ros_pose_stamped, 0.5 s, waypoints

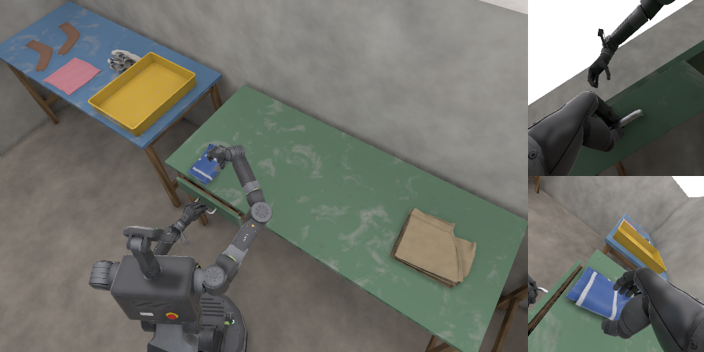R 687 -128 934, 10 15 -98, 55 81 18, 58, tips 15 10 124, 21 83 125, 4 83 125, -13 84 122, -27 86 109. L 550 -50 714, 67 -66 -35, -25 24 -94, 0, tips 16 -40 122, 21 -49 125, 5 -46 121, -12 -47 121, -27 -48 109. Base. Camera -380 -519 2458, 55 8 -83, 6 -100 -6
right_pose: {position: {x: 0.6874, y: -0.1278, z: 0.9342}, orientation: {x: 0.294, y: 0.952, z: 0.086, w: 0.025}}
right_gripper: {position: 0.0576}
right_thumb: {thumb_x: 0.0150, thumb_y: 0.0105, thumb_z: 0.1244}
right_index: {index_x: 0.0208, index_y: 0.0829, index_z: 0.1253}
right_middle: {middle_x: 0.0037, middle_y: 0.0832, middle_z: 0.1254}
right_ring: {ring_x: -0.0126, ring_y: 0.0836, ring_z: 0.1218}
right_little: {little_x: -0.0272, little_y: 0.0863, little_z: 0.1093}
left_pose: {position: {x: 0.5502, y: -0.0501, z: 0.7138}, orientation: {x: -0.317, y: 0.756, z: -0.528, w: 0.221}}
left_gripper: {position: 0.0000}
left_thumb: {thumb_x: 0.0157, thumb_y: -0.0396, thumb_z: 0.1224}
left_index: {index_x: 0.0210, index_y: -0.0490, index_z: 0.1249}
left_middle: {middle_x: 0.0053, middle_y: -0.0459, middle_z: 0.1212}
left_ring: {ring_x: -0.0124, ring_y: -0.0471, ring_z: 0.1214}
left_little: {little_x: -0.0275, little_y: -0.0482, little_z: 0.1087}
base: {forward: 0.0000, left: 0.0000, turn_left: 0.000}

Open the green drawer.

right_pose: {position: {x: 0.6870, y: -0.1274, z: 0.9344}, orientation: {x: 0.294, y: 0.952, z: 0.086, w: 0.026}}
right_gripper: {position: 0.0577}
right_thumb: {thumb_x: 0.0151, thumb_y: 0.0103, thumb_z: 0.1244}
right_index: {index_x: 0.0208, index_y: 0.0831, index_z: 0.1253}
right_middle: {middle_x: 0.0037, middle_y: 0.0833, middle_z: 0.1254}
right_little: {little_x: -0.0271, little_y: 0.0863, little_z: 0.1093}
left_pose: {position: {x: 0.4113, y: 0.0393, z: 0.7153}, orientation: {x: -0.317, y: 0.757, z: -0.528, w: 0.221}}
left_thumb: {thumb_x: 0.0186, thumb_y: -0.0716, thumb_z: 0.1054}
left_index: {index_x: 0.0182, index_y: -0.0268, index_z: 0.1130}
left_middle: {middle_x: 0.0052, middle_y: -0.0437, middle_z: 0.1200}
left_ring: {ring_x: -0.0124, ring_y: -0.0469, ring_z: 0.1214}
left_little: {little_x: -0.0255, little_y: -0.0462, little_z: 0.1077}
base: {forward: 0.0000, left: -0.0002, turn_left: 0.000}
